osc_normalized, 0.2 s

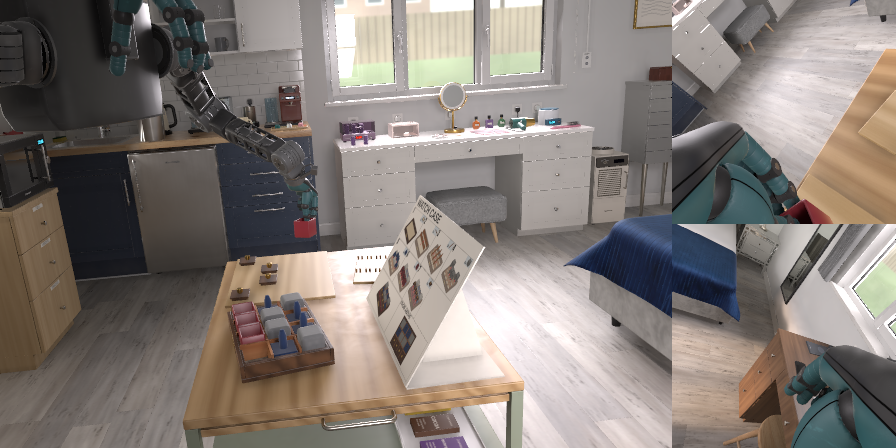R 598 -448 606, 0 0 -100, 100 0 0, 96, tips 15 -12 123, 21 106 124, 4 106 125, -13 107 122. L 250 501 140, 0 -14 -99, 7 -99 14, 0, tips 15 -39 124, 24 -53 125, 7 -53 125, -10 -42 56. Base. Camera 1032 -936 590, -42 87 -28, 91 41 -7

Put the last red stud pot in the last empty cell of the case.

[0.000, 0.000, 0.000, 0.000, 0.000, 0.000, -1.00, 0.000, 0.000, 0.000, 0.000, 0.000, 0.000, 0.000, 0.000, 0.000, 0.000, 0.000, 0.000, 0.078, -0.244, 0.007, -0.003, -0.007, -0.236, 1.00, 0.000, 0.000, 0.000, 0.000, 0.000, 0.000, 0.000, 0.000, 0.000, 0.000, -0.011, -0.003, 0.000, 0.000, 0.000]
